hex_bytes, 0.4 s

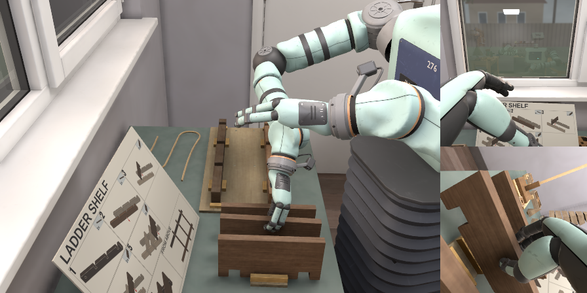R 106 672 758, -34 93 -11, 4 -10 -99, 11, tips 15 30 102, 20 54 104, 4 53 103. L 74 348 637, -43 60 67, 90 30 31, 81, tips 13 10 103, 18 -89 104, 3 -89 105. Base. Camera 764, 0 53 85, 100 1 0

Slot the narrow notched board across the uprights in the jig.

67F5F24A4800800800FFF8008008008008008008008008007FB7FF7FC800800800000800800800800800800800800800800800800
